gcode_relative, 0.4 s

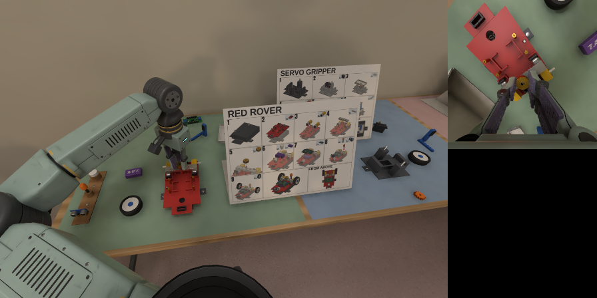R 673 72 88, 0 0 -100, 62 79 0, 23. Base. Head -8 45. Camera 236 -11 572, 70 -10 -71, -14 -99 0

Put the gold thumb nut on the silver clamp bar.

G91 G1 X0.0 Y0.0 Z0.0 A0.0 B0.0 C-0.2 S37.8
